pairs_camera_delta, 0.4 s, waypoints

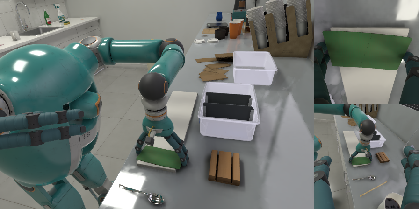R -176 25 355, 66 -15 74, 75 3 -66, 126, tips 0 -75 146, 12 74 147, -12 74 147. L 12 155 652, 9 85 51, -94 -10 33, 126, tips 0 76 144, 12 -76 145, -12 -77 145. Base. Camera 482, -8 -86 -51

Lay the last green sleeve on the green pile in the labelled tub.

R: position x=+0 y=+0 z=+0 | L: position x=-1 y=-1 z=-1 rotation rx=+0.3 ry=-0.1 rz=+0.3 grip=-8 thumb thumb_x=+0 thumb_y=-7 thumb_z=+3 index index_x=+0 index_y=+3 index_z=+1 middle middle_x=+0 middle_y=+5 middle_z=+1 | base forward=+0 left=+0 turn_left=+0.0
